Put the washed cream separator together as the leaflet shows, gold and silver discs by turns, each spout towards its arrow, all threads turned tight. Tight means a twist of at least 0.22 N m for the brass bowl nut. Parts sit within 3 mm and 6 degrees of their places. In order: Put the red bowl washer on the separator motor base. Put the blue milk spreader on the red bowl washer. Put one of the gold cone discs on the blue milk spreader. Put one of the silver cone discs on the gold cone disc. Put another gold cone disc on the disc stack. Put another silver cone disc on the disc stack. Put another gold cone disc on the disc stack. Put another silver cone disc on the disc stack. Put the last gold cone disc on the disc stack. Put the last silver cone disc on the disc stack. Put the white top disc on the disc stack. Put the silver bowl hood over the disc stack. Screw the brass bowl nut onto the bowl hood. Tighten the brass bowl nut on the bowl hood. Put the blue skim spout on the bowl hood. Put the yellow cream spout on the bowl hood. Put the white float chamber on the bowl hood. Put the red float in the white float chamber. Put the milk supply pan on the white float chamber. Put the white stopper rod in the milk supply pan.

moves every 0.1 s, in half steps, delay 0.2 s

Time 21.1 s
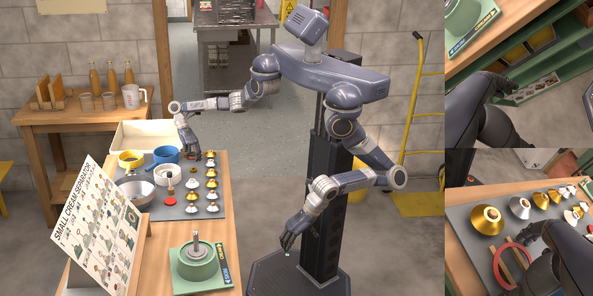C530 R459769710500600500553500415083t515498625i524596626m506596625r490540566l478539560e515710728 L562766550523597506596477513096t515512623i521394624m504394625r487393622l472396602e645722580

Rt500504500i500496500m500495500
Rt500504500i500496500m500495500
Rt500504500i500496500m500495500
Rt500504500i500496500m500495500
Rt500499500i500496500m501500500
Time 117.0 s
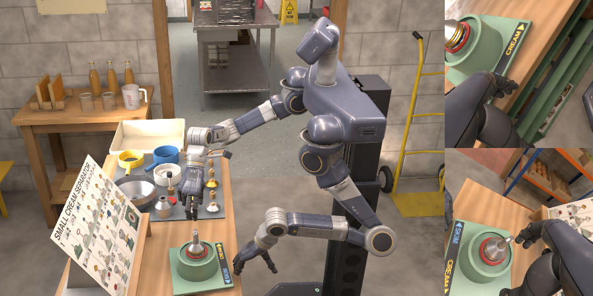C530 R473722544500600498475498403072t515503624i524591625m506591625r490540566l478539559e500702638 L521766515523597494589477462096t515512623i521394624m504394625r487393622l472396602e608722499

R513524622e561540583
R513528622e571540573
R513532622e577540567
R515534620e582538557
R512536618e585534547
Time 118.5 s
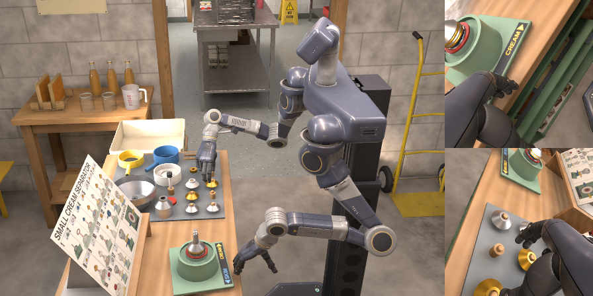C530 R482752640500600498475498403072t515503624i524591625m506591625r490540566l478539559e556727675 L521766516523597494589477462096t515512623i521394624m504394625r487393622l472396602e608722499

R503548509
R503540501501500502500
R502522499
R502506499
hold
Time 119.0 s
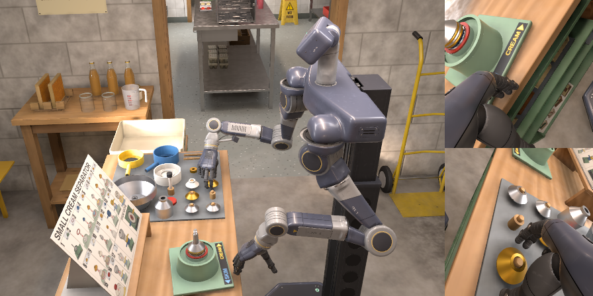C530 R483767648500600498475498403072t515503624i524591625m506590625r490540566l478539559e560729672 L521766516523597494589477462096t515512623i521394624m504394625r487393622l472396602e607722499

hold
hold
hold
R501498497
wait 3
R501498497t500510500i500491500m500492500
Rt500504500i500498500m500499500
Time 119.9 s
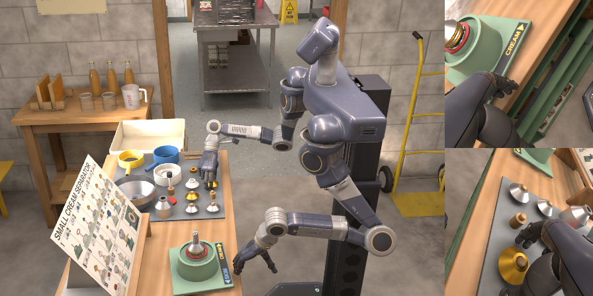C530 R482768647500600498475498403072t515503624i524591625m506590625r490540566l478539559e561729672 L521766516523597494589477462096t515512623i521394624m504394625r487393622l472396602e607722499

R501500497t500503500i500499500m500499500r500500499l501500499
Rt500505500i500495500m500495500r500500501l501500500
Ri500495500m500495500
R502498499i500495500m500495500l500500501
Rt500501500i500499500m500499500
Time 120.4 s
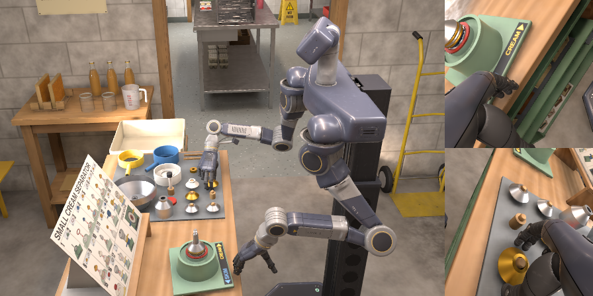C530 R482768647499600498475498403057t515511624i524583625m506584625r490540566l479539559e560729672 L521766516523597494589477462096t515512623i521394624m504394625r487393622l472396602e607722499

Rr500500498l500500499
Rt500502500i500499500m500499500l500500498
hold
Rr500501499
hold
R502496499
R502480499
R503458495r500500499l500500499
R499436473
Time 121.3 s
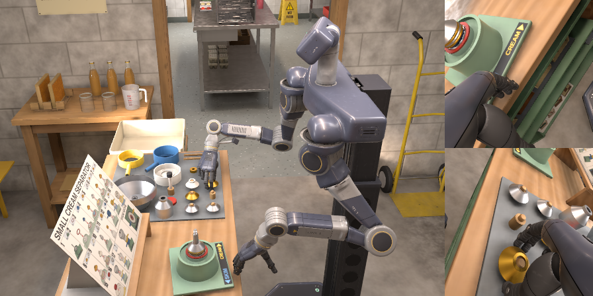C530 R482767647500600498475498403054t515513624i524582625m506582625r490541564l479539558e560729672 L521766516523597494589477462096t515512623i521394624m504394625r487393622l472396602e607722499

R496424444
R495428415e463488510
R494436399
R493444391
R492450387500500500500t501502500
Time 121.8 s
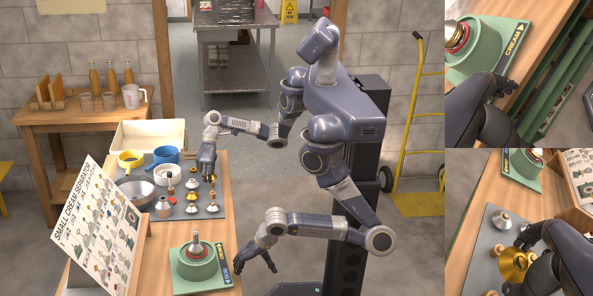C530 R481750633500600499475498403054t515513624i524582625m506582625r491541563l479539557e555727674 L521766516523597494589477462096t515512623i521394624m504394625r487393622l472396602e607722499

R491456385
R491458385
R491460385t500502500e417472479
R493462384i500498500
R493464384
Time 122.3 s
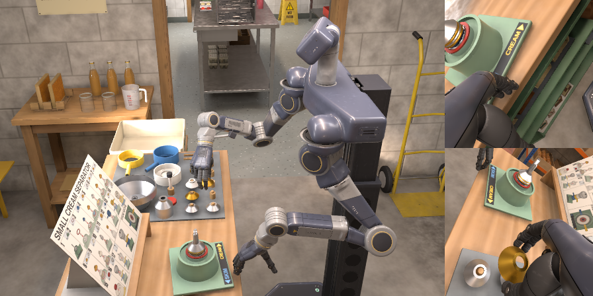C530 R478736599500600499475499403054t515513624i524582625m506582625r491541563l479539557e532721670 L521766516523597494589477462096t515512623i521394624m504394625r487393622l472396602e608722499

R492466382
R492468380
R490472383500500500500e428456429
R490474383e434454423
R490478381e446458415
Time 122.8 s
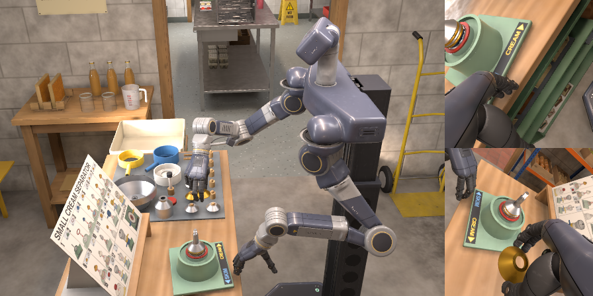C530 R476728570500600499475499403054t515513624i524581625m506582625r491541563l479539557e514714658 L521766516523597494589477462096t515512623i521394624m504394625r487393622l472396602e608722499

R490482381e457460409
R488486382e467458408
R490500387e480466410
R492514401e492476418
R494528439
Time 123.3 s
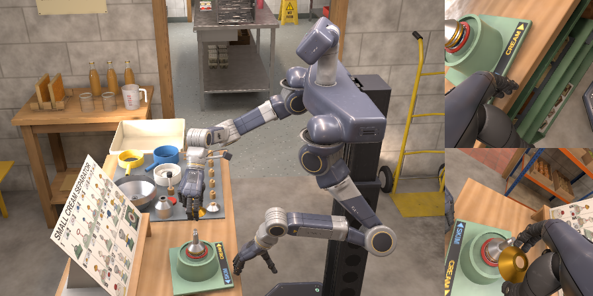C530 R473723537501600500475500403054t515513624i524581625m506582625r491541563l479539557e499701634 L521766515523597494589477462096t515512623i521394624m504394625r487393622l472396602e608722499

R495536478
R496528501
hold
hold
hold
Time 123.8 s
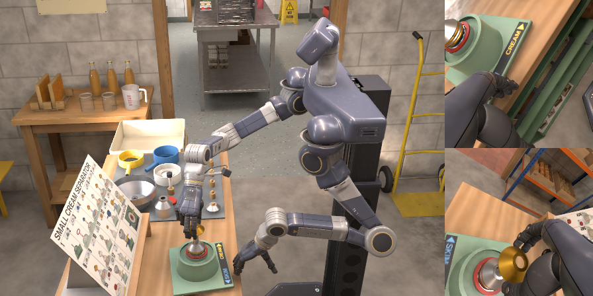C530 R472730525500600499475499403054t515513624i524581625m506582625r491541563l479539557e499699622 L521766515523597494589477462096t515512623i521394624m504394625r487393622l472396602e608722499

hold
hold
R502500506
hold
hold
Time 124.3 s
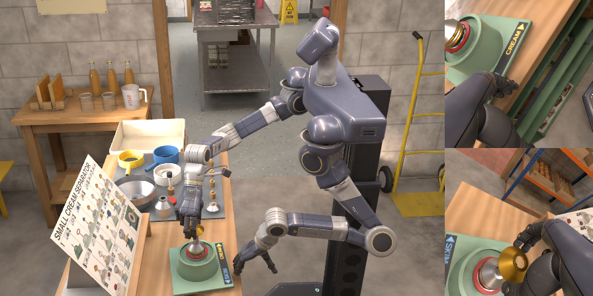C530 R472730525500600499475499403054t515513624i524581625m506582625r491541563l479539557e499700622 L521766515523597494589477462096t515512623i521394624m504394625r487393622l472396602e608722499

R501498504
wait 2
R503500501498500501500
R501506504499500503500
R501522504
R503538501
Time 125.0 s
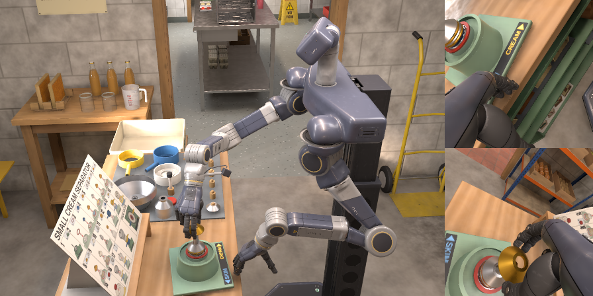C530 R472731525500600499475499403054t515513624i524581625m506582625r491541563l479539557e500701623 L521766515523597494589477462096t515512623i521394624m504394625r487393622l472396602e608722499

R503552501
R503558501
R501548504
R501532504
R501516502
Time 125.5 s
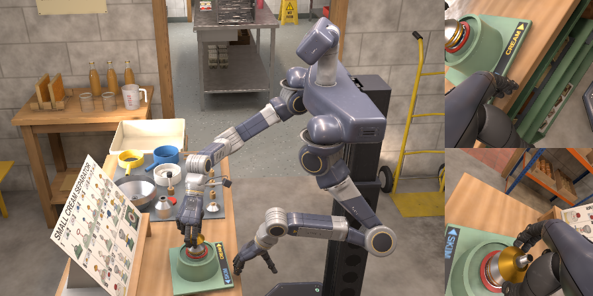C530 R472743526499600499475499403054t515513624i524581625m506582625r491541563l479539557e503706623 L521766515523597494589477462096t515512623i521394624m504394625r487393622l472396602e608722499

R503504501
hold
hold
Rt499502500i500499500
Rt500501500
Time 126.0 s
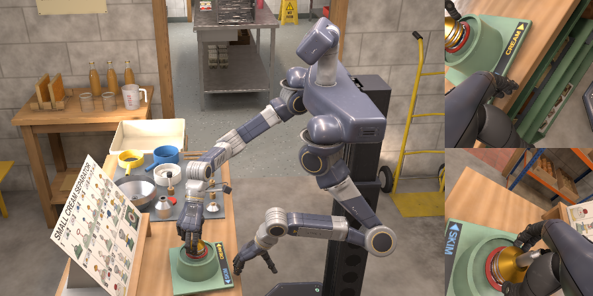C530 R472746526499600499475499403054t515513624i524581625m506582625r491541563l479539557e504707624 L521766515523597494589477462096t515512623i521394624m504394625r487393622l472396602e608722499

Rt500499500i500501500m500501500
Rt501498500i500502500m500503500
Rt500496500i500504500m500504500
Rt500494500i500505500m500505500
Rt500492500i500507500m500506500r500500502l500500501
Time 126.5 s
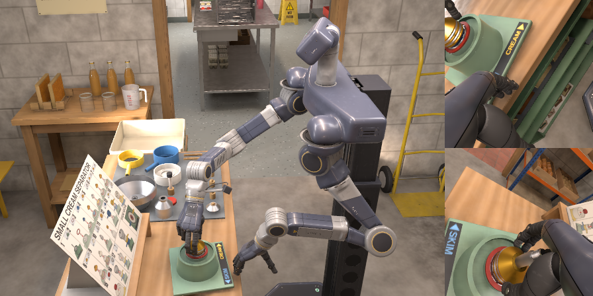C530 R472746526499600499475499403057t515512624i524583625m506584625r491541563l479539557e504707624 L521766515523597494589477462096t515512623i521394624m504394625r487393622l472396602e608722499

Rl500500502
Rt500497500
Rr500500501
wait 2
R501494502l500500501
R501478502
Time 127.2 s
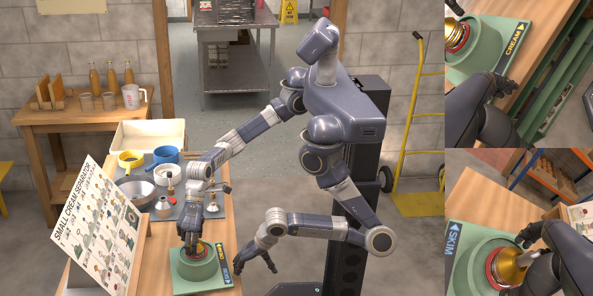C530 R472746526499600499475499403072t515503624i524590625m506590625r491541565l478539559e504707624 L521766515523597494589477462096t515512623i521394624m504394625r487393622l472396602e608722499

R503458501e488480502
R503434503e482468502
R503418509
R508414535
R512424568
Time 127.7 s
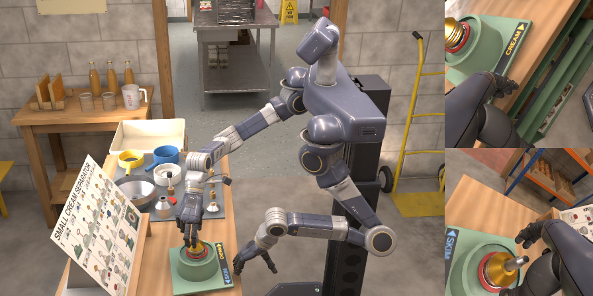C530 R472733526499600499475498403072t515503624i524590625m506590625r491541565l478539560e500702624 L521766515523597494589477462096t515512623i521394624m504394625r487393622l472396602e608721499

R516458600
R520494618e521532594
R522520621e537544599
R521534620e553550594
R520544618e568554585
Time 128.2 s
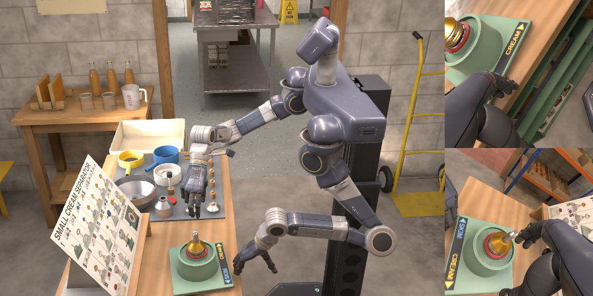C530 R475724548498600498475498403072t515503624i524590625m506590625r491541565l478539560e502704639 L521766515523597494589477462096t515512623i521394624m504394625r487393622l472396602e608722499

R522552615e580554576
R520556611e590552567
R519562608e597550556
R518568606
R519572601
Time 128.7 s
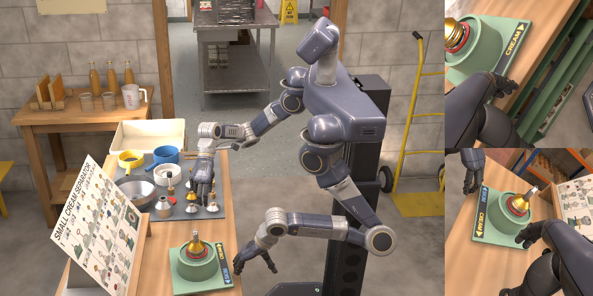C530 R480739582499600498475498403072t515503624i524590625m506590625r491541565l478539560e527721664 L521766516523597494589477462096t515512623i521394624m504394625r487393622l472396602e608722499

R518576591
R513578578
R508572550
R505564522e537512490
R503554508500500500500e520508491
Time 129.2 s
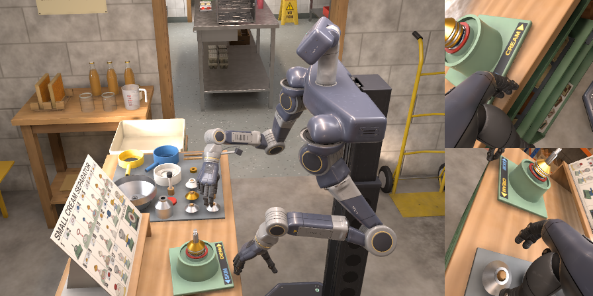C530 R484757603499600498475498403072t515503624i524590625m506590625r491541565l478539560e549730667 L521766516523597494589477462096t515512623i521394624m504394625r487393622l472396602e608722499

R503542501
R502522499
hold
hold
hold
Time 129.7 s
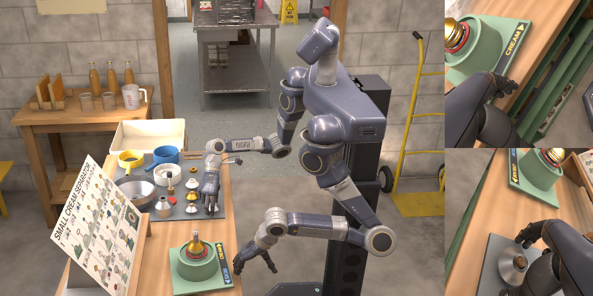C530 R484768605499600498475498403072t515503624i524590625m506590625r491541565l478539560e556733664 L521766516523597494589477462096t515512623i521394624m504394625r487393622l472396602e607722499

hold
hold
R502498499
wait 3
R502500499t500508500i499492500m500492500
R504500499501500497500t500502500i499499500m500499500
Rt500502500i500499500m500499500r499500499l501500499
R503498501500500500500t500504500i500496500m500495500r499500501l501500500
Rt500504500i500496500m500495500
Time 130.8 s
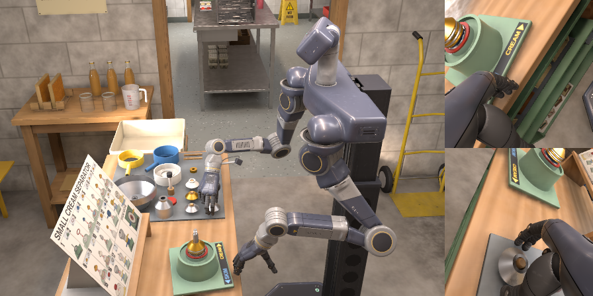C530 R484768605500600498475499403065t515507624i523587626m506587625r491541565l478539560e555733664 L521766516523597494589477462096t515512623i521394624m504394625r487393622l472396602e607722499

R502500499t500504500i500496500m500495500
Rt500504500i500495500m500496500
Rt500504500
Rt500501500i500500499m500499500r500500499l500500499
Rt500501500i500502500r500500498
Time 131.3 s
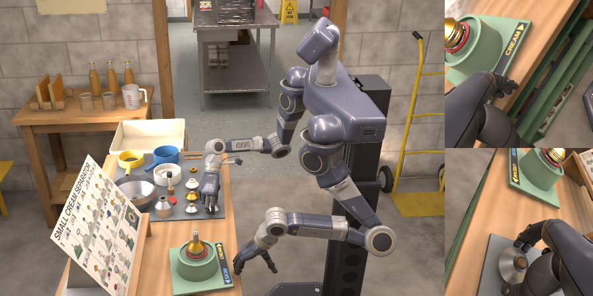C530 R484768605500600498475498403054t515512625i524580625m506581626r490541566l479539560e555733664 L521766516523597494589477462096t515512623i521394624m504394625r487393622l472396602e607722499

Rl500500498
Rt500503500i500499501m500498500
R502496499i500498500r500500499
R502478499t500502500
R501456497
R499432477m500498499
R494416451
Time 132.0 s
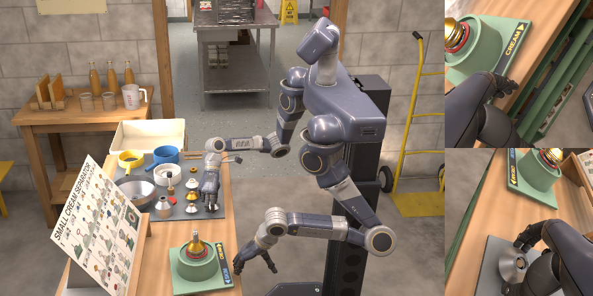C530 R484765604500600498475498403054t515512625i524581626m506581626r490540564l479539558e554733665 L521766516523597494589477462096t515512623i521394624m504394625r487393622l472396602e607722499

R490414425
R486422408
R487430397e391454477
R487436392500500500500
R486442389
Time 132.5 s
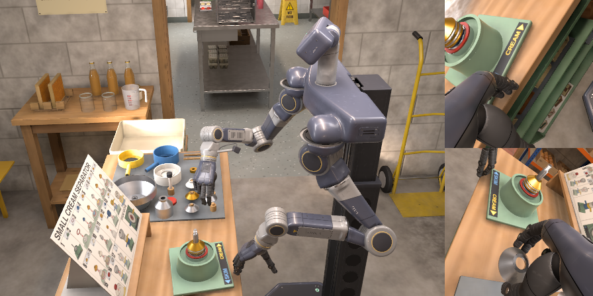C530 R481742584500600499475499403054t515512625i524581625m506580625r490540564l479539558e529723664 L521766516523597494589477462096t515512623i521394624m504394625r487393622l472396602e607722499

R484446387
R484452387
R485456385498500501500e432446417
R484462383e443444411
R482470384e458448405
